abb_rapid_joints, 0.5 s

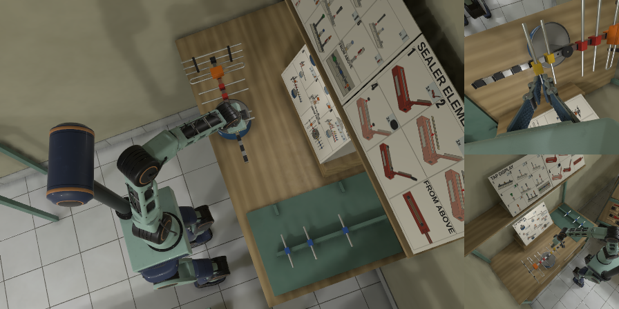R joints -52 15 -24 111 22 40 18, 450 291 218, 19 26 -95, 4 96 28, 6. Torso joints 387. Base. Camera 370 -372 1782, 0 33 -94, 94 -32 -11
MoveAbsJ [-51.5,14.8,-24.0,110.9,22.0,40.0,17.9], vmax, fine, tool0;
g_MoveTo 6.3;
Set_torso [387.0];
Set_base [0.0,0.0,0.0];

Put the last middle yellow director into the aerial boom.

MoveAbsJ [-49.7,17.4,-22.6,111.9,24.5,37.7,14.7], vmax, fine, tool0;
g_MoveTo 0.0;
Set_base [0.1,-0.1,0.0];
